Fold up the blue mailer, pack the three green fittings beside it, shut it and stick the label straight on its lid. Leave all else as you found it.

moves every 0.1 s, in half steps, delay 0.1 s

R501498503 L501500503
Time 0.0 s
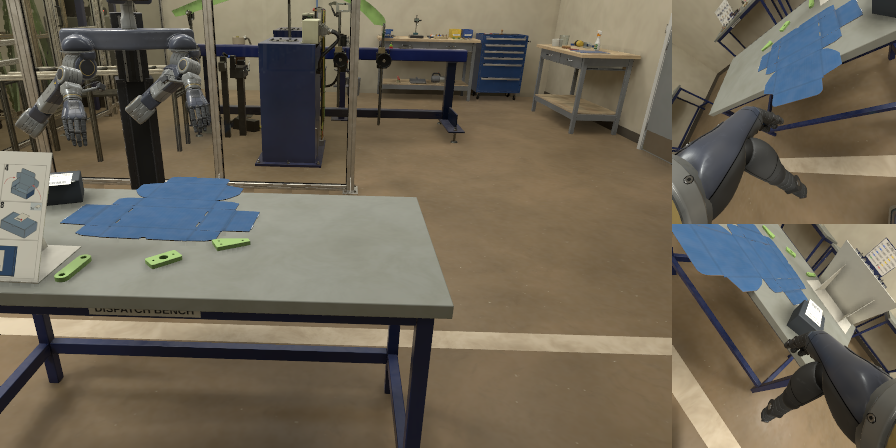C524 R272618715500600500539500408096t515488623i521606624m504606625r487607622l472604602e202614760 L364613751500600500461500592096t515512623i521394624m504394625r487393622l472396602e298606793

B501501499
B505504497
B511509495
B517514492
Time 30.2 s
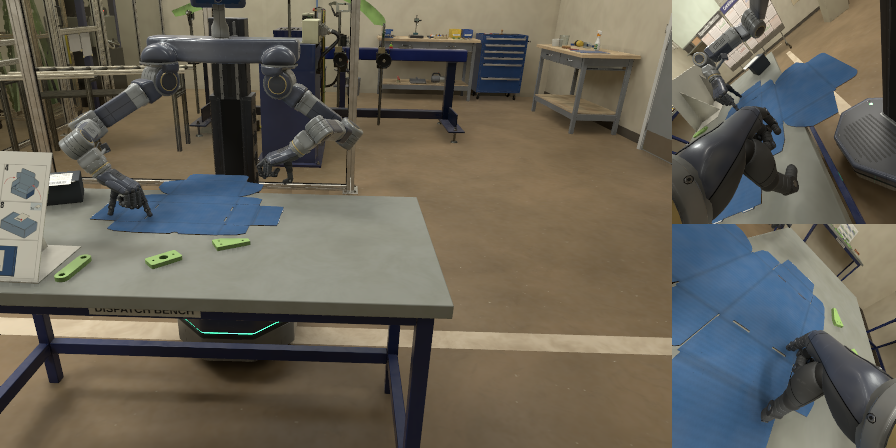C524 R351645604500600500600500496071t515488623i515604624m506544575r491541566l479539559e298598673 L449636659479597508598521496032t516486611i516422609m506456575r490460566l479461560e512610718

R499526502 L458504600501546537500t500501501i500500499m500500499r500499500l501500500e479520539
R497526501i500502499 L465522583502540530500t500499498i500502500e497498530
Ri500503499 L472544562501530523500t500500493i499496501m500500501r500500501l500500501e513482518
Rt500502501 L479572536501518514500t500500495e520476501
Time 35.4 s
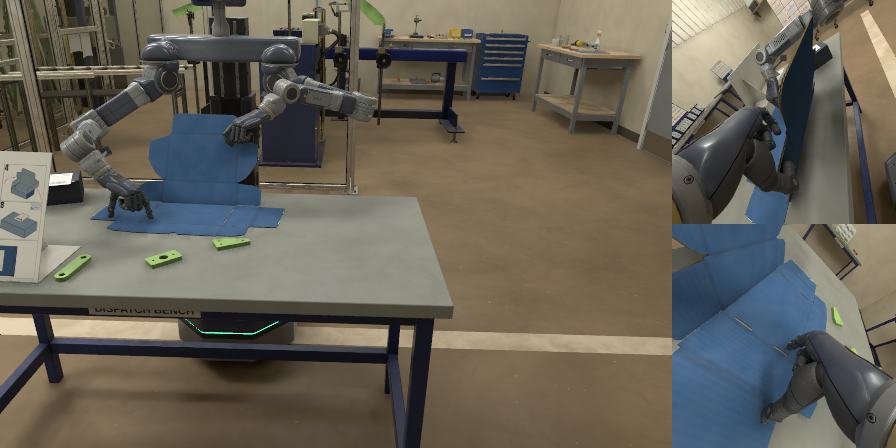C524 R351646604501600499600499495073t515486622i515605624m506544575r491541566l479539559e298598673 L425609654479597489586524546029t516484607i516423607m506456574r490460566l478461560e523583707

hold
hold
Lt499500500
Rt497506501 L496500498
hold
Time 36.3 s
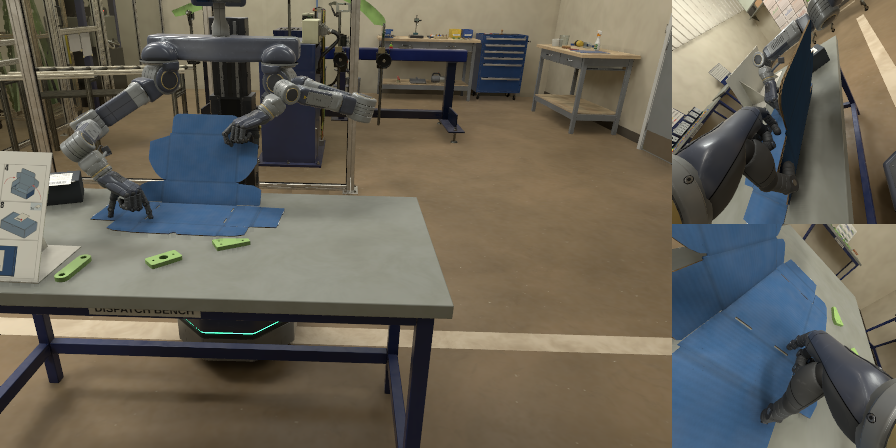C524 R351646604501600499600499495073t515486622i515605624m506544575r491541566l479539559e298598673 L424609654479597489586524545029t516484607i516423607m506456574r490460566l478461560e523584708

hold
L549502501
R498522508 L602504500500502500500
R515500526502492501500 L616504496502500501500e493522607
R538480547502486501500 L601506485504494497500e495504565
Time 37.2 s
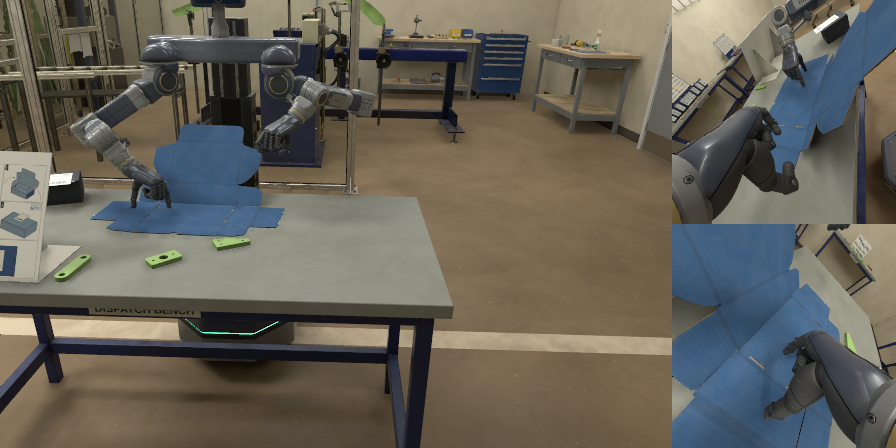C524 R365642620500600499600500509064t513490623i518595626m506544575r491541566l479539559e297601676 L452612644487599496577513562029t516484607i516423607m506456574r490460566l478461560e524583724

R544508548501488498500t501499500i498507498e506510501 L492522412523450478500
R517520520501494498500i499503499 L482520414519452481500
R503524506 L466522419517456484500
R498524504 L451524426517462489500e449466374
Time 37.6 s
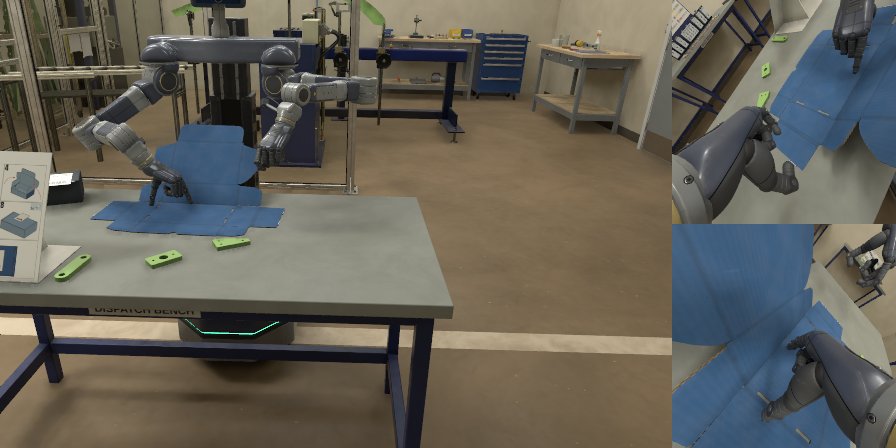C524 R374645628500600500599500517072t515488623i515606624m506544575r491541566l479539559e298603677 L451617626501599511551490586029t516484607i516423607m506456574r490460566l478461560e524567698

R499526502500500500500 L434526433514468494500e438484381
R497532501 L418528436512474499500e426500388
R496532500t501502501 L403532440512478504500e420512399
L393534441511480506500e414516407
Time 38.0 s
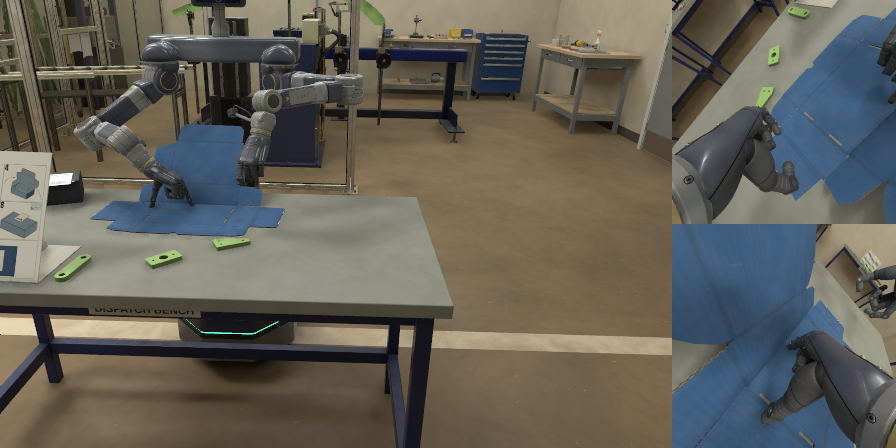C524 R374646629501600499599499517074t514486622i514605624m506544575r491541566l479539559e299604678 L436623612500597523530478593029t516484607i516423607m506456574r490460566l478461560e511563672

Rt502503501i501500500 L390534442510482507500e405520418
Ri501500500 L390532444510484507500
Rt502504501 L390532446510484507500
L390532446507482508500e391524449
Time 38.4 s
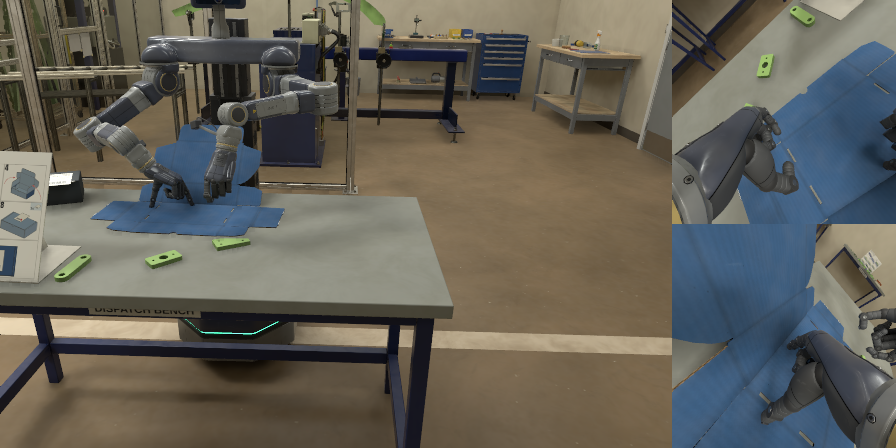C524 R374646628501600499599500517074t515486622i515606623m506544575r491541566l479539559e298605678 L412630600492595531519471594029t516484607i516423607m506456574r490460566l478461560e490567654

Rt502505502 L391532445507482508500e386524460
L393532446510484507500e375520467
Ri501499501 L398530448510484507500
Rt502505501 L404526451507484508500
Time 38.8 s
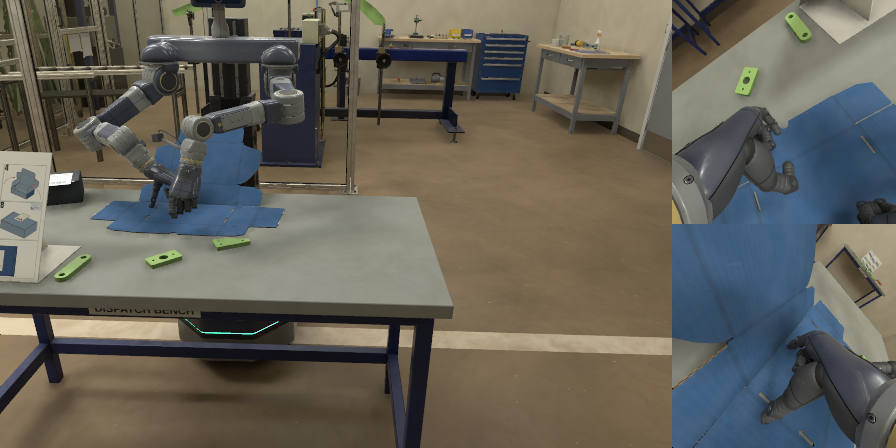C524 R374646628501600499599500517074t515486622i515606623m506544575r491541566l479539559e299604678 L389636588483592536509465593029t516484607i516423607m506456574r490460566l478461560e465572645

Rt502505501i501498500 L432520466503488506500
Rt502506501 L471512487
Rt502507502
R496532503
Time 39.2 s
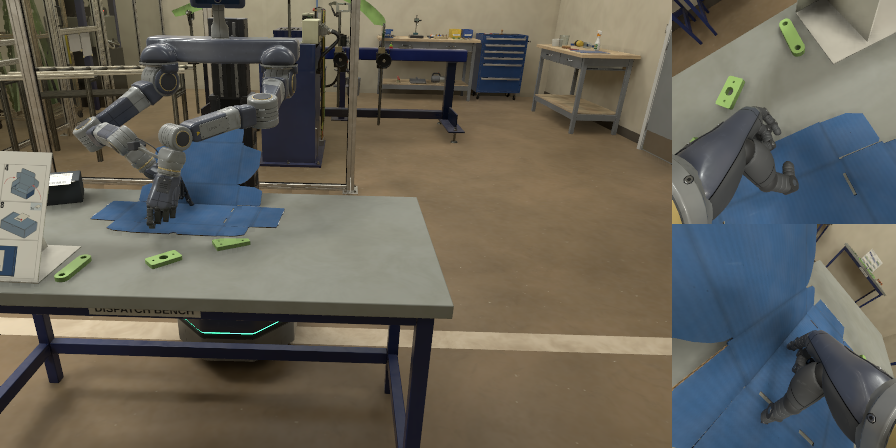C524 R374646628500600499599500517073t515486622i515606623m506544575r491541566l479539559e299604677 L377640583477590537504463593029t516484607i516423607m506456574r490460566l478461560e446576644

Rt502507502 L501500498500500500500
Rt502507501
Rt502506501
Ri501498501
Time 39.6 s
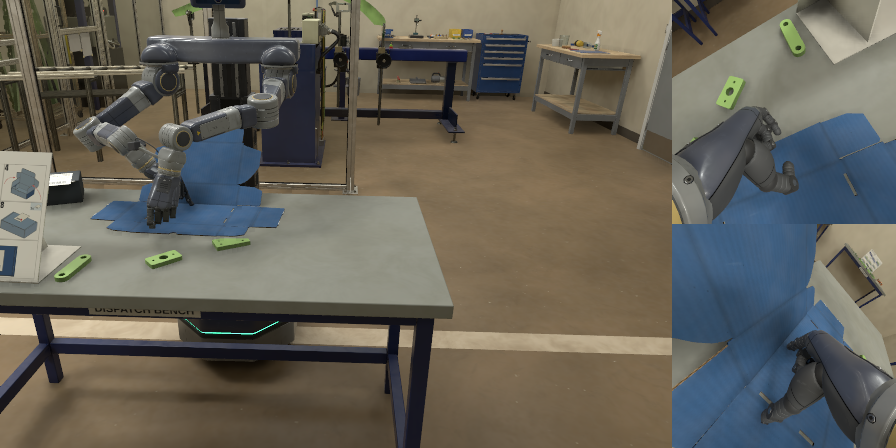C524 R374646628500600499599500517073t515486622i515606624m506544575r491541566l479539559e298604678 L377640583477590537504463593029t516484607i516423607m506456574r490460566l478461560e446576644

L500500500
hold
Rt502506502
Rt502506501
hold
Ri501496501
L500504500
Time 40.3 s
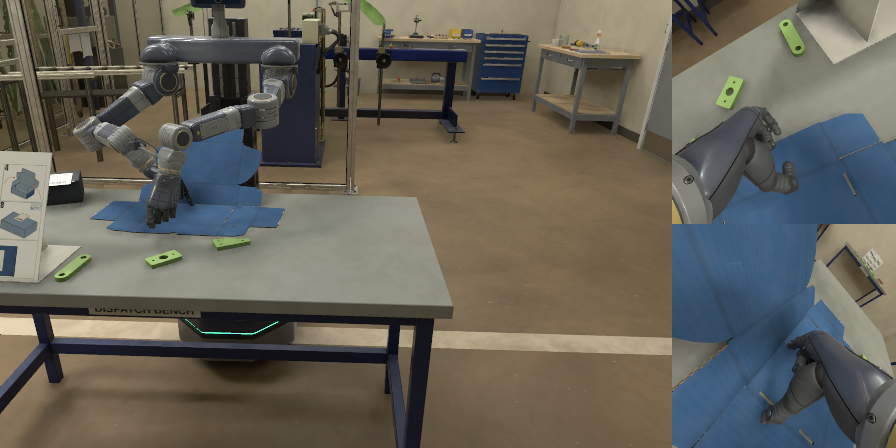C524 R374646628500600499599501517074t515486622i515607623m506544575r491541566l479539559e298604677 L377640583477590537504463593029t516484607i516423607m506456574r490460566l478461560e446576644

L501528498500504500500
Ri500496502 L501554498501506498500
L502544505
L502518510500502500500
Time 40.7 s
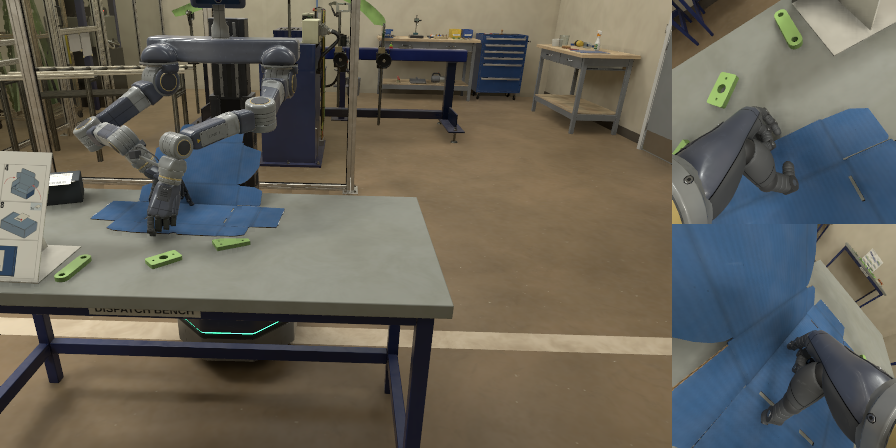C524 R374646628500600499599500517074t515486621i515607623m506544575r491541566l479539559e298604677 L377647583479590538506462592029t516484607i516423607m506456574r490460566l478461560e444579645

Ri501494502 L504504514
L503504515
Rt503506502 L503504515
L502504517
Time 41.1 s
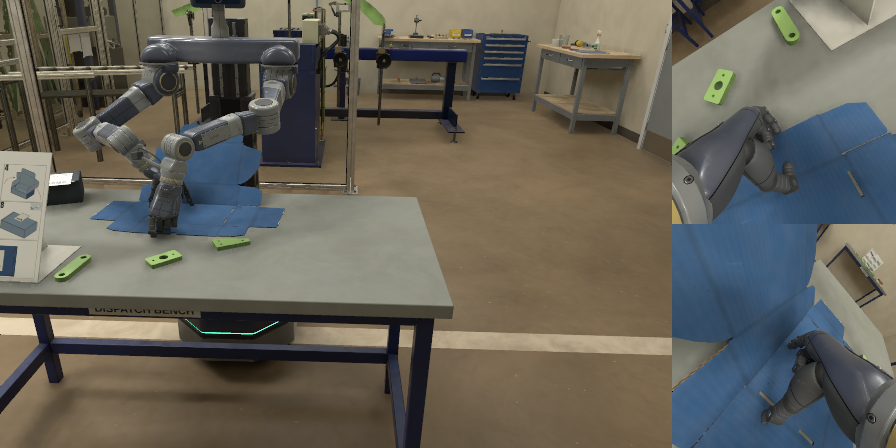C524 R374646628500600499599500517074t515486621i515607623m506544575r491541566l479539559e298604677 L377647585478590537507463593031t516484607i516420607m506456574r490460566l478461560e446580645

Ri500493503 L503506515i499505500e507496499
L502506513i499508500
Ri500493502 L502500510i500510500
L501492512i500511499
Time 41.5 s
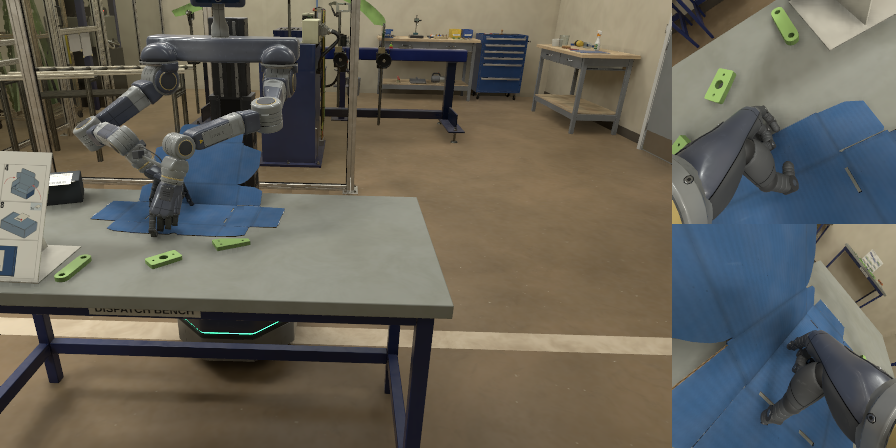C524 R374646628500600499598500517074t515485622i515606624m506544575r491541566l479539559e299604678 L378646586478590537507464593033t516484607i515416608m506456574r490460566l478461560e448579644

Rt502507502 L501486512i501513498
L501482514i501515498
L501480516i501516497
L500478518i502517496
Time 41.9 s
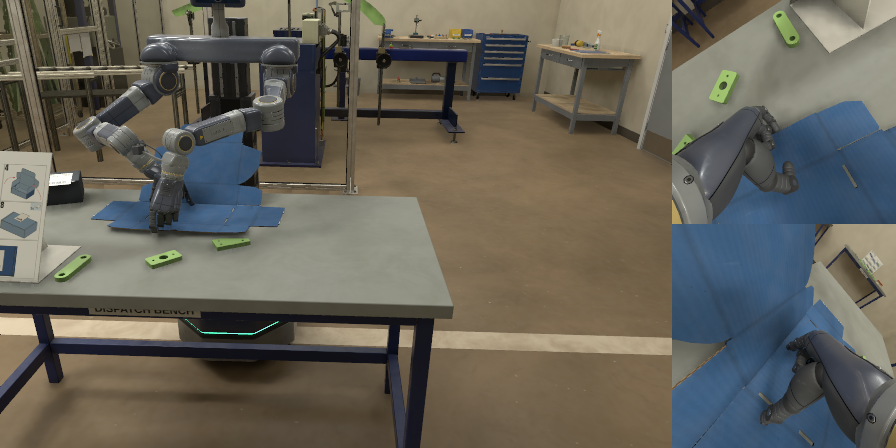C524 R374646629501600499598500518074t515485622i516605624m506544575r491541566l479539559e299604678 L378643586478590537507463593033t516484607i515415609m506456574r490460566l478461560e450577644

L499478520i502518496
L498480521i502519495
L499480524i502519495
Rt501507501 L499482527i502518495
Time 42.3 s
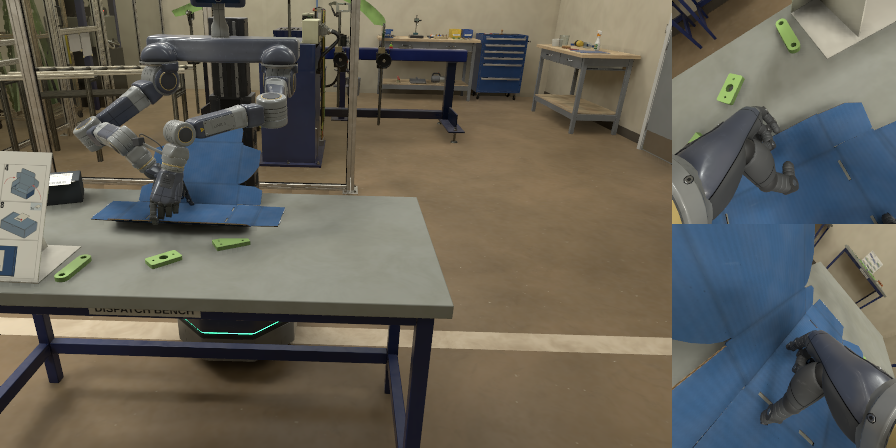C524 R374646629501600499598500518074t515485622i516605624m506544575r491541566l479539559e299604678 L378638588478590537507464593031t516484607i516420607m506456574r490460566l478461560e452575644

Ri498496501 L497490530i502515497
L499498527i500505500
L516496495i498491503e508490498
L530500469i498488504
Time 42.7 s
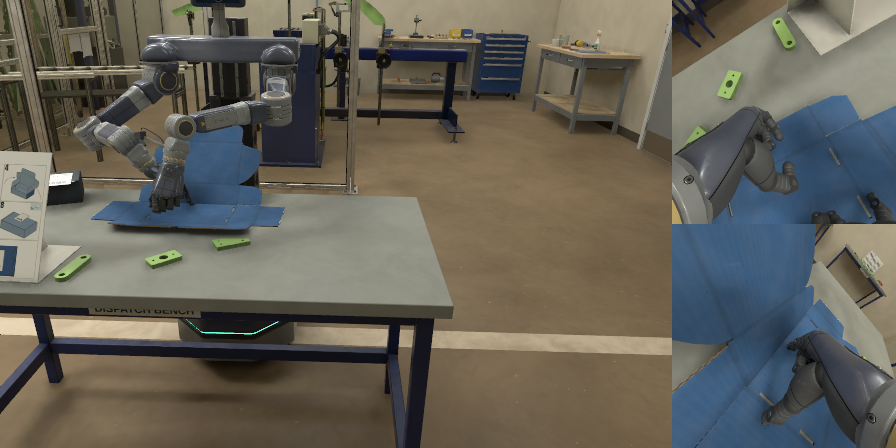C524 R374646629500600499598500518074t514486621i515605624m506544575r491541566l479539559e299604678 L379635593479590538507463592023t516484607i518435604m506456574r490460566l478461560e455574644

Rt503506502 L527510449i498490502
L517522443
L506520463i500498500
hold
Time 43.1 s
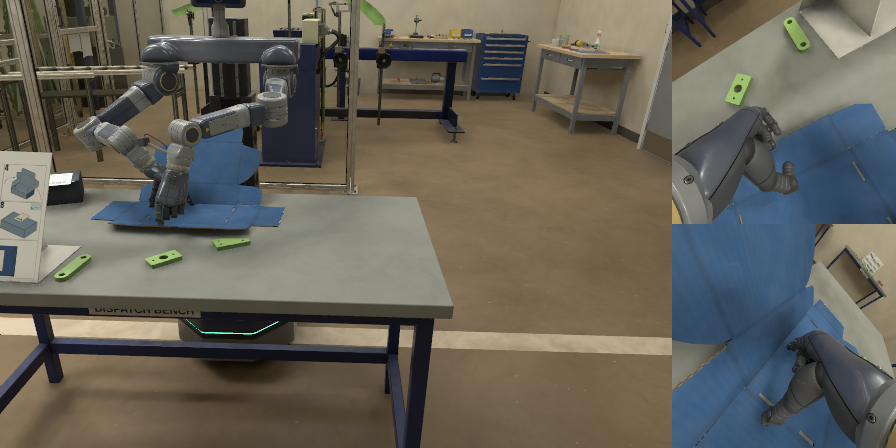C524 R374646629500600499598500518074t514485621i515605624m506544575r491541566l479539559e299604678 L384638583479590539507462592029t516484607i516423607m506456574r490460566l478461560e452574644

L501502498
Rt503507502
Rt503507501
hold
hold
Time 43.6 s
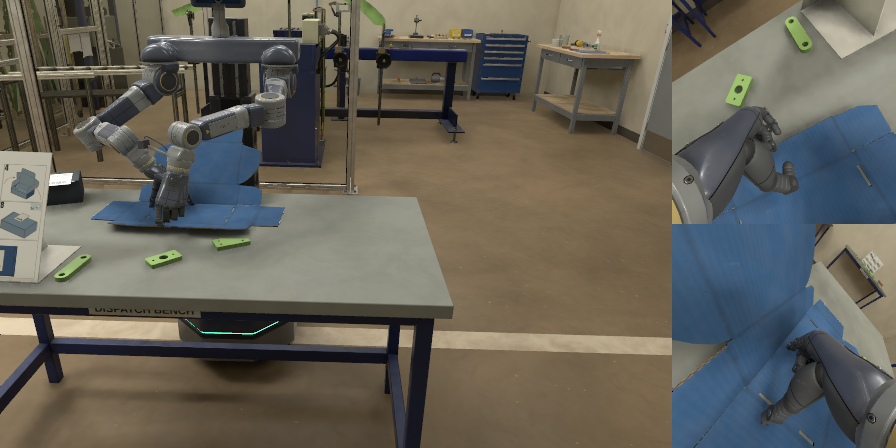C524 R374646629500600499598500518074t515485622i515605624m506544575r491541566l479539559e299604678 L384638582479590538507462592029t516484607i516423607m506456574r490460566l478461560e451575644

Ri499495501 L501502498
Ri499495501
hold
Ri499496501
hold
Ri498497500
hold
Ri498498500
hold
hold
Ri498499500
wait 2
Ri498499500 L509502500500502496500t500506507i499492510
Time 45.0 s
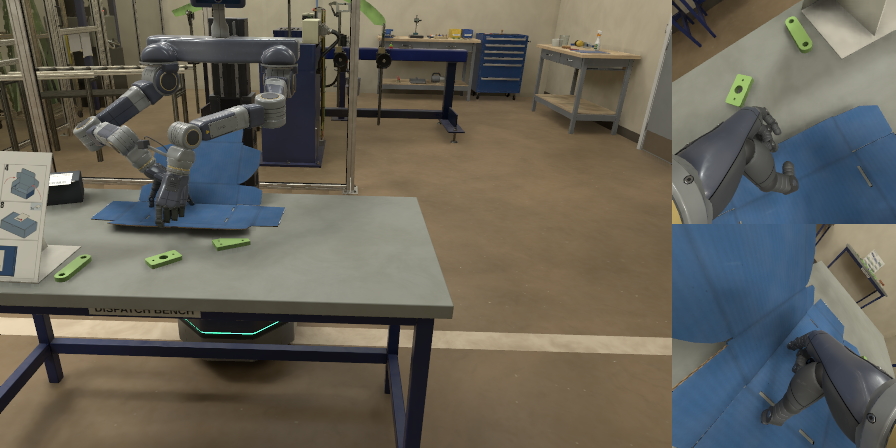C524 R374646629500600499598500518074t515486621i515607623m506544575r491541566l479539559e299604677 L384638582479590538507462592029t516484607i516423607m506456574r490460566l478461560e451575644

L515502501499502493500t500510514i499488518
Ri498500499 L520502501499502493500t500512516
L520502501500502491500t499507510
L521502500500502491500t501504504i500498501
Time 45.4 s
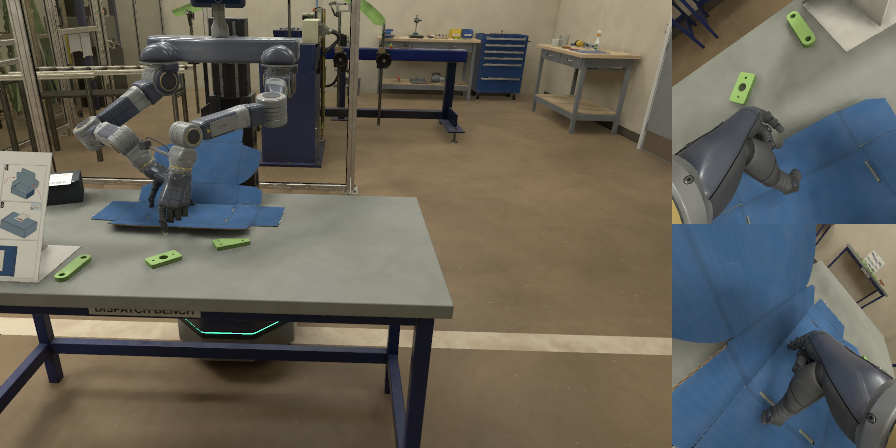C524 R374646629500600499598501518074t515486621i515607623m506544575r491541566l479539559e299604677 L387639582484591538506462592047t516495622i515410625m506456574r490460566l478461560e452575644

Rt503506501 L520502501499502493500t501502501
L520502501499502493500
Rt504506502 L520502501500502491500t499501500
Ri499500499 L520502501500502491500
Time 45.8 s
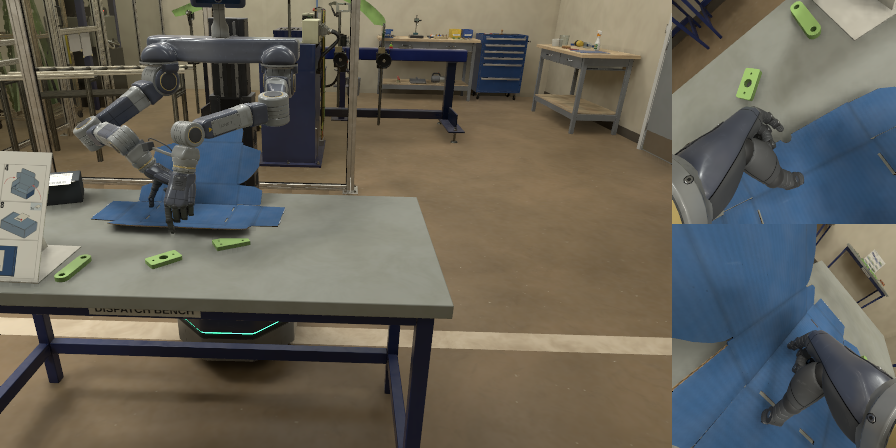C524 R374646629499600499598501518074t515486621i515607623m506544575r491541566l479539559e299604677 L392639583490592538506462593051t516498625i515408625m506456574r490460566l478461560e454574644

L520502504499502493500
L527502514500502496500e526490498
Ri499502499 L532502526
L528490533501500498500
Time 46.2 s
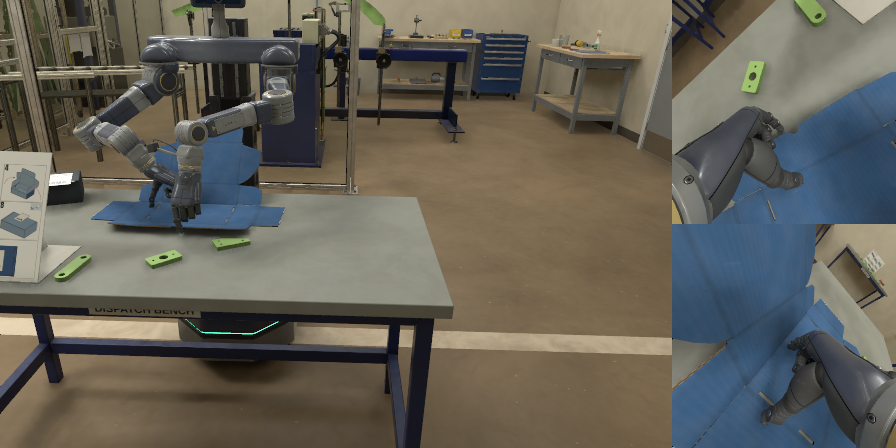C524 R374646629500600499598501518074t515486622i515607623m506544575r491541566l479539559e299604677 L397639585495592538505462593051t515498625i515408625m506456574r490460566l478461560e457572644

Ri498502498 L521476536
L512464542i500503501
L507458547i500507502
Rt504505501 L504464556i499510502
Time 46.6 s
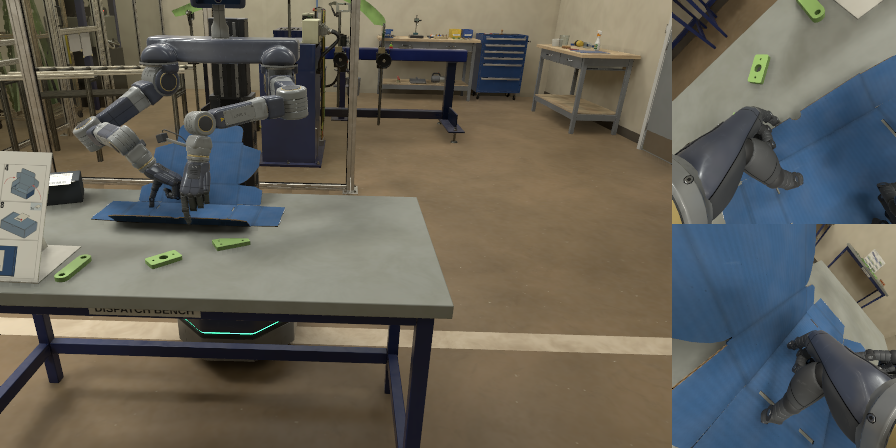C524 R374646629499600499598501518074t515487622i516607623m506544575r491541566l479539559e299604677 L401633593495593537505463593055t515498625i516400624m506456574r490460566l478461560e467569645

L505474564i499513502e535476507
L505492568i499514502
L502508569i500513501
L502526564i500512501
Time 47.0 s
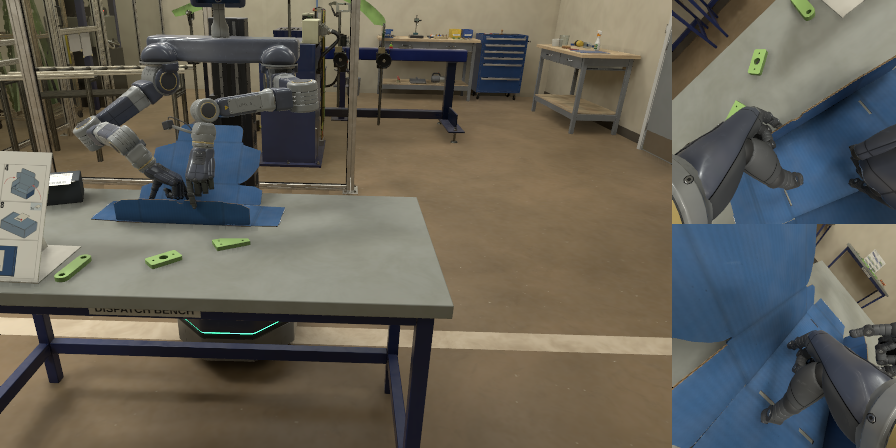C524 R374646629499600499598501518074t515487622i516608623m506544575r491541566l479539559e299604677 L402628606495593537505463593052t515498625i515405625m506456574r490460566l478461560e475564647

L503538558i500510501
Ri497502498 L502540544
Ri497502498 L500536530e504512502
L501532523505502498500
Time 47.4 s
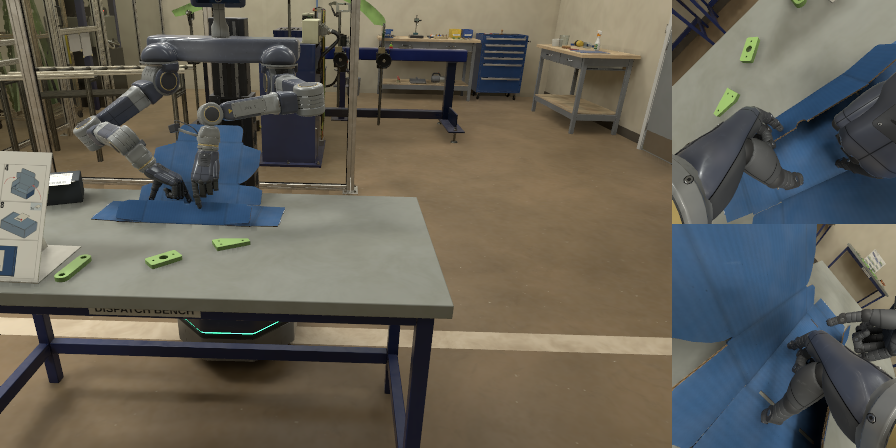C524 R374646629499600499598501518074t515487622i515608623m506544575r491541566l479539559e299604677 L402633615494593535505465594052t515498625i514407625m506456574r490460566l478461560e480567649

Rt504505501 L501530519i501511501
hold
Li501513501
Li501513501
hold
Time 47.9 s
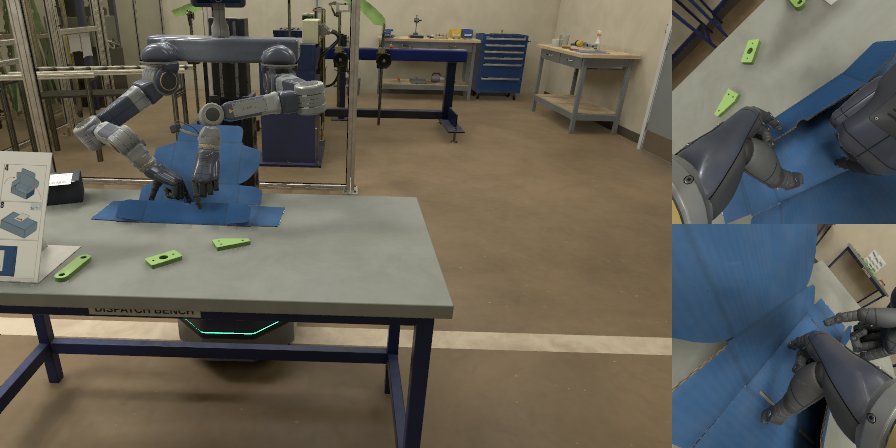C524 R374646629499600499598501518074t515487622i515608623m506544575r491541566l479539559e299604677 L402634616494594532505468595052t515498625i514406625m506456574r490460566l478461560e481566649

Li502514501
Ri498502499
Li502515502
hold
Ri498500499
Ri499499499
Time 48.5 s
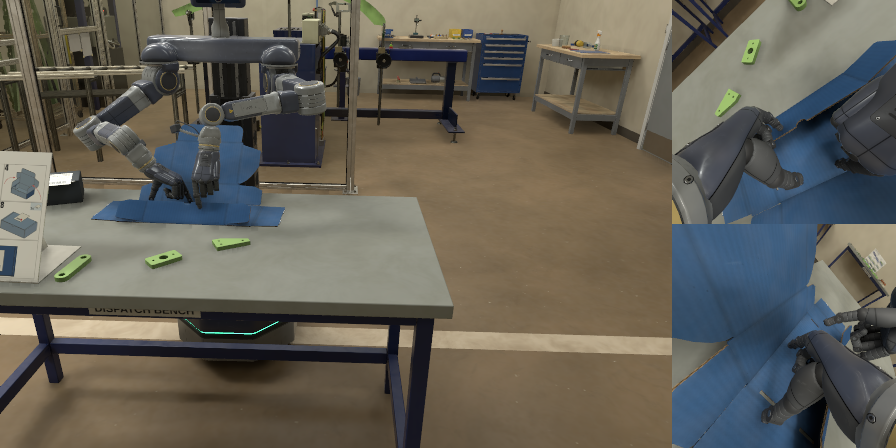C524 R374646629499600499598501518074t515487622i515609622m506544575r491541566l479539559e299604677 L402634615494595532505468595052t515498625i515407625m506456574r490460566l478461560e481566649

Li501516501
Ri499499499
hold
Li502516501
Ri498500499 Li502517501
hold
hold
Li501517501
hold
hold
Li501518501
Ri498501499
hold
hold
hold
Li502519501
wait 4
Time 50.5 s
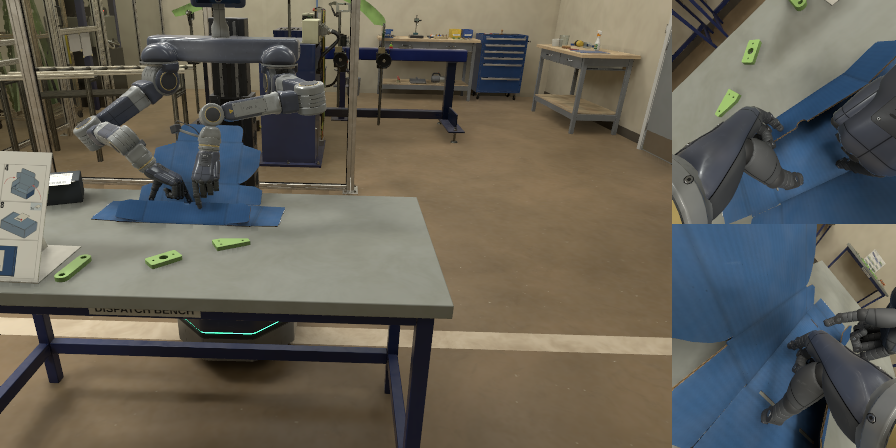C524 R374646629499600499598501518074t515487621i515608623m506544575r491541566l479539559e299604677 L402634615494595532505468595051t515498625i515408625m506456574r490460566l478461560e481566649

hold
Li502519501
hold
hold
Li501520501
hold
Ri498502498
hold
hold
hold
hold
hold
hold
hold
Li502520500
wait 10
Ri497502498 Li501519500
Ri497502498
hold
hold
hold
hold
hold
hold
Ri498502498 Li501520501
hold
hold
hold
hold
hold
Li502520500
hold
hold
Li502520500
hold
hold
hold
Li501520500
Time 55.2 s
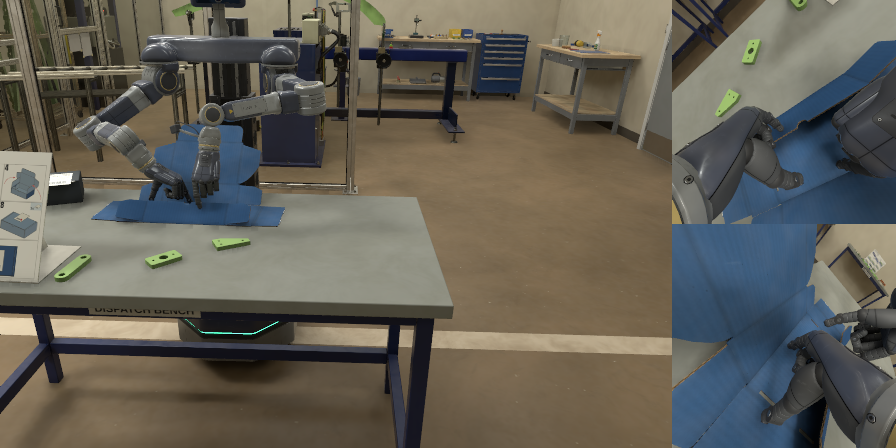C524 R374646629499600499598501518074t515487621i515608623m506544575r491541566l479539559e299604677 L402634615494595532505468595051t515498625i515408625m506456574r490460566l478461560e481566649

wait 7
Ri499502498
L499520515
L498504504
L498486487
Ri498502498 L497476471i501519501
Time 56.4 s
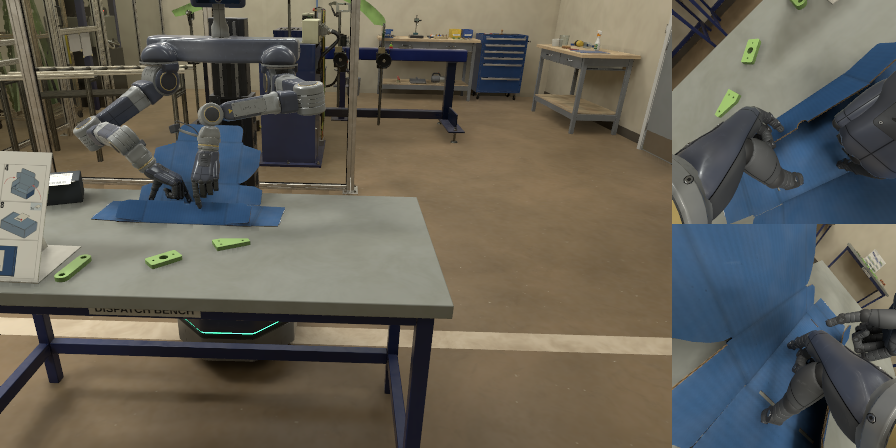C524 R374646629499600499598501518074t515487622i516608623m506544575r491541566l479539559e299604677 L402633614495594535505466594049t515498625i515412626m506456574r490460566l478461560e480566649

Ri498502498 L495476459i501511500
Ri498502498 L494484447i500503501e474492489
Ri498502498 L498492444502504501500i500497500e473494490
Ri498502498 L509498448500514500500i500493500
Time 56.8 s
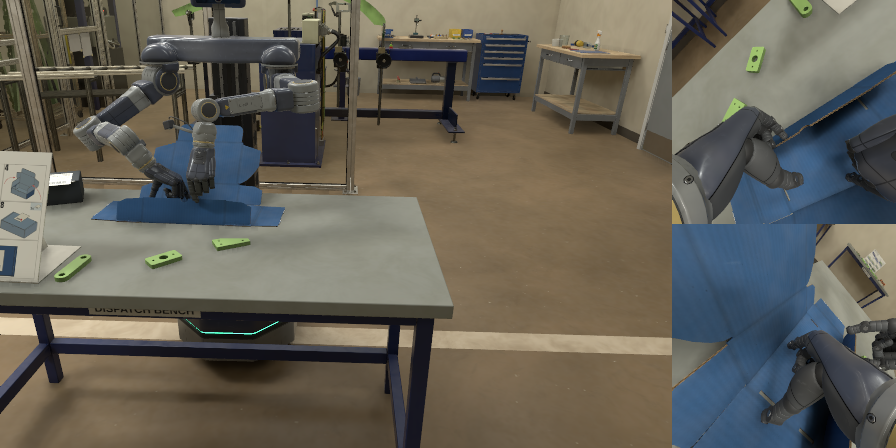C524 R374646629499600499598501518074t515487622i516608623m506544575r491541566l479539559e299604677 L402628605495593538506463593042t515498625i516426627m506456574r490460566l478461560e476565647

Ri498502498 L526502455499526497500i500490500
Ri498501498 L542498463497544496500i499488499
L555494468497558496500i499490499
L561494471497564496500i499493499
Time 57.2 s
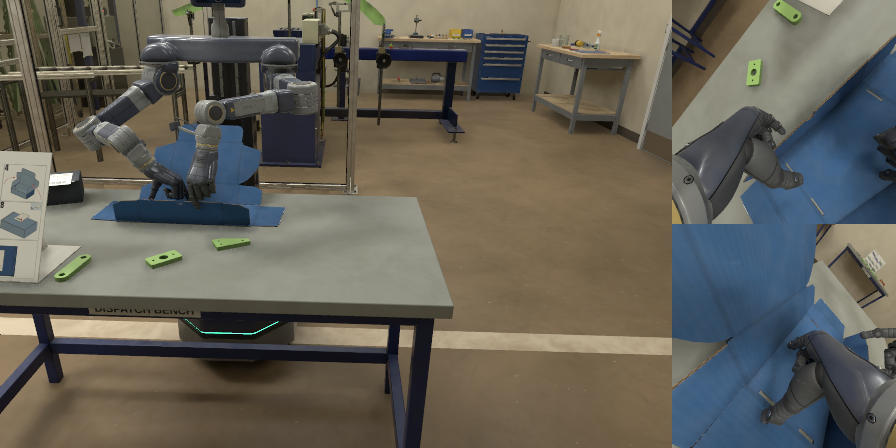C524 R374646629499600499598501518074t515487622i515608623m506544575r491541566l479539559e299604677 L409627596507593537528463588048t515498625i516413626m506456574r490460566l478461560e475566647

L562496472497564496500e522506509
L564498473496562498500e518504505
L565506476496560503500e522516509
Ri497502498 L574526480494552511500e539534521
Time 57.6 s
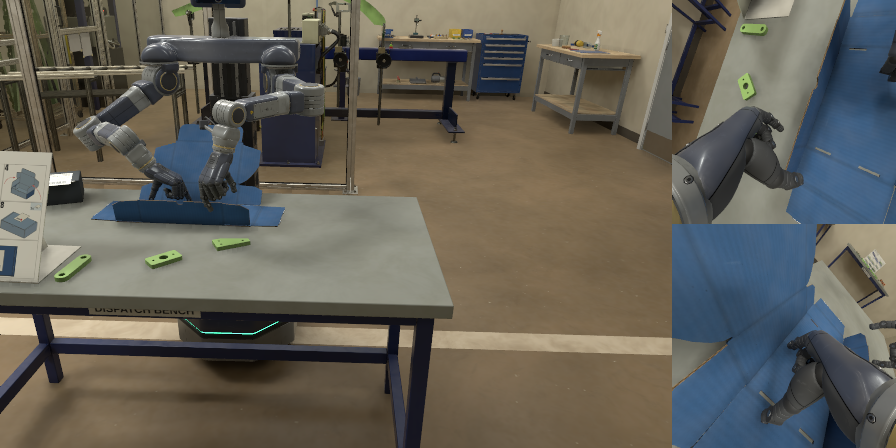C524 R374646629499600499598501518074t515487621i515608623m506544575r491541566l479539559e299604677 L423626590524593527565464567051t515498625i515408625m506456574r490460566l478461560e480567649

L584548486493544521500e550550529
L595568492495538531500e552568539
L587570494497530532500
L549544497497516519500
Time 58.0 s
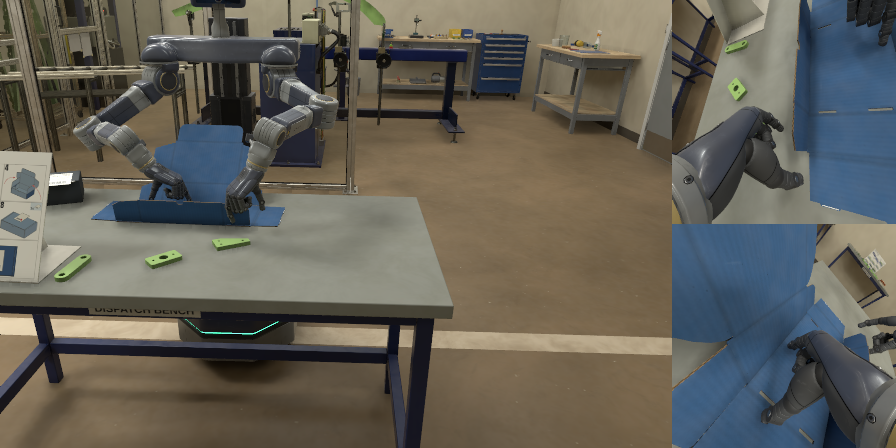C524 R374646629499600499598501518074t515487622i515608623m506544575r491541566l479539559e299604677 L442638587513598517588480544051t515498625i515408625m506456574r490460566l478461560e490578655

L512514499499504506500
Ri498501498
hold
hold
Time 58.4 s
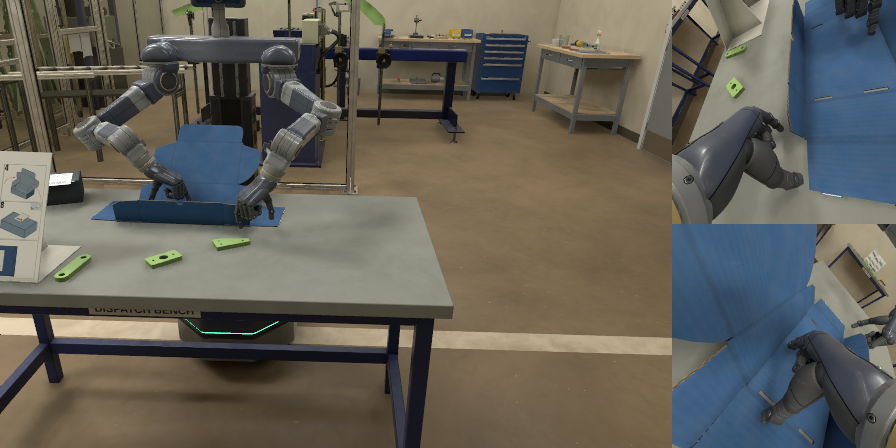C524 R374646629499600499598501518074t515487621i515608623m506544575r491541566l479539559e299604677 L445641586508598516590486541051t515498625i515408625m506456574r490460566l478461560e492583658

hold
L500502500
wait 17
Ri499502498
hold
hold
hold
hold
hold
Ri498502498
Ri498502498 L500502509500506500500
Ri498502498 L502508535499522502500
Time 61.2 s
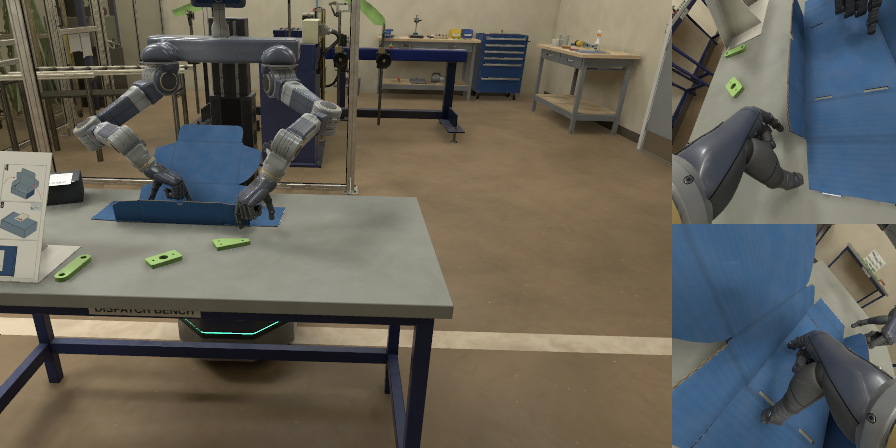C524 R374646629499600499598501518074t515487621i515608623m506544575r491541566l479539559e299604677 L445641587508598516590486541051t515498625i515408625m506456574r490460566l478461560e492583658

Ri498502498 L501508557500536504500
Ri498502498 L498502564500542504500
Ri498501498 L486494561498542504500e518504517
L470484552494540503500e514498512
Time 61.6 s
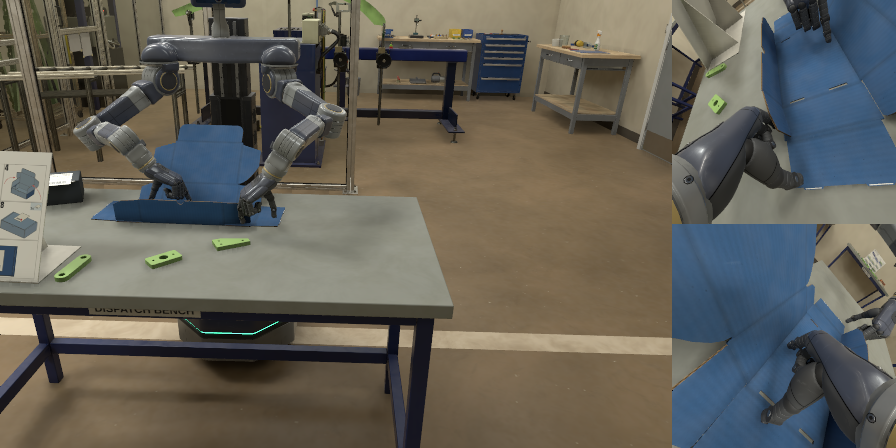C524 R374646629499600499598501518074t515487621i515608623m506544575r491541566l479539559e299604677 L445642597510599513597488519051t515498625i515408625m506456574r490460566l478461560e496586662

L459474539489532503500i501500500e510498507
L454464523487522502500e504492500
L451460508490512502500e496484491
L446462492493504501500
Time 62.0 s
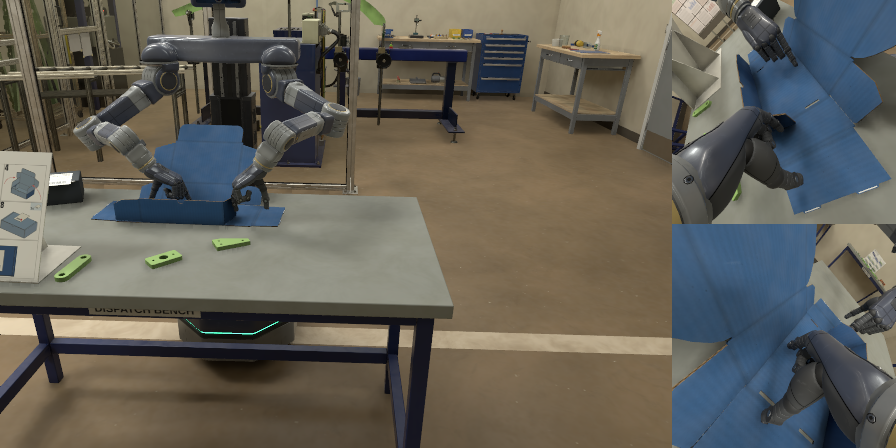C524 R374646629499600499598501518074t515487621i515608623m506544575r491541566l479539559e299604677 L438637605510599503599490496051t515498625i515409626m506456574r490460566l478461560e499585664

L443472479
L444486468
L446500458i500498500
L449514446
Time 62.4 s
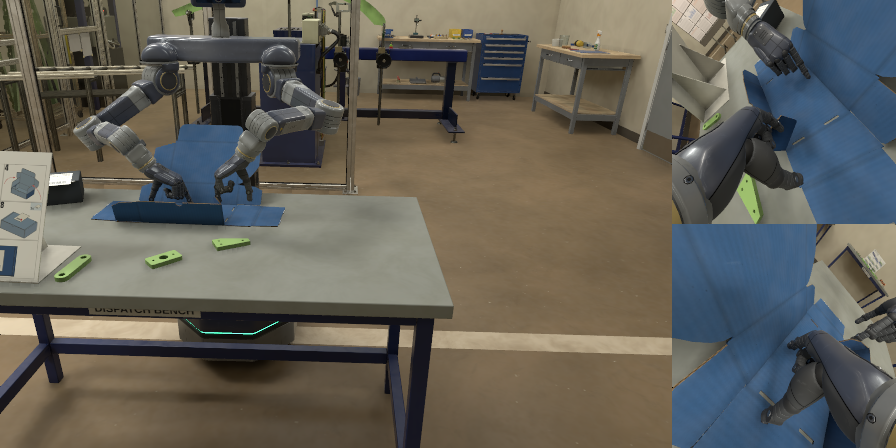C524 R374646629499600499598501518074t515487621i515608623m506544575r491541566l479539559e299604677 L426630601510600500599490495050t515498625i515409626m506456574r490460566l478461560e492582658

L460518447
L478512468
Ri497502498 L499502497e501494498
L516490525i499499499
